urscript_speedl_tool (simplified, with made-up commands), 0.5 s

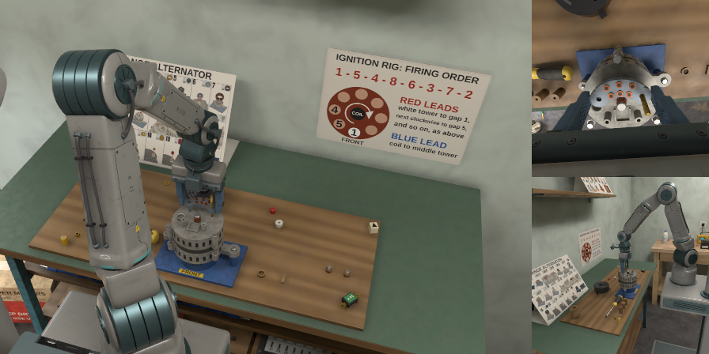R -110 906 912, 0 100 0, 97 0 -25, 78. Base. Camera 1087, 3 67 74, 100 -4 0

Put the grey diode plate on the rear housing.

speedl(in_tool([0.000, 0.001, 0.025, 0.00, 0.00, 0.00]), a=5)
rq_move(105)
set_base([0.000, 0.000, 0.000])
